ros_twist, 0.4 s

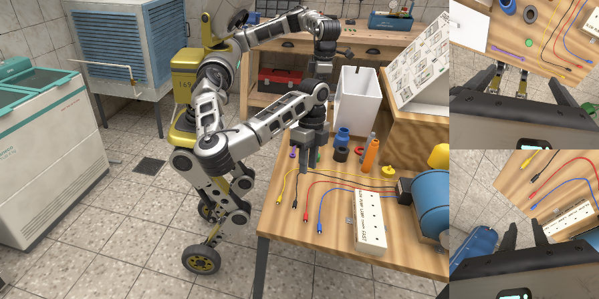R 356 -389 216, 7 -19 -98, 65 75 -10, 31. L 400 -53 286, 0 0 -100, 0 -100 0, 110. Base. Camera 233 -1038 727, -14 80 -59, 99 16 -1

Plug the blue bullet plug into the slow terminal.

right_twist: {linear: {x: 0.106, y: -0.046, z: -0.162}, angular: {x: -0.24, y: -0.24, z: -1.12}}
right_gripper: {position: 0.031}
left_twist: {linear: {x: 0.000, y: 0.000, z: 0.000}, angular: {x: 0.00, y: 0.00, z: 0.00}}
left_gripper: {position: 0.110}
cmd_vel: {linear: {x: 0.000, y: 0.000}, angular: {z: 0.000}}
